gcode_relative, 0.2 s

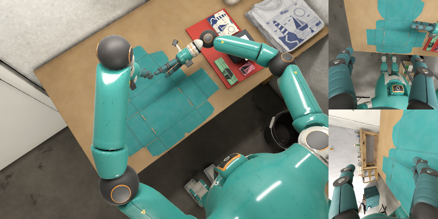R 619 -45 160, 13 91 -40, 14 -42 -90, 126, tips 0 -75 146, 12 74 147, -12 74 147. L 539 135 431, 0 0 -100, 0 -100 0, 126, tips 0 75 145, 12 -74 147, -12 -74 147. Base. Camera 289 199 1112, 20 -15 -97, -61 -79 0

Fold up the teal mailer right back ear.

T1 G91 G1 X-2.6 Y-22.4 Z-19.9 A-8.5 B2.3 C1.9 S126.1
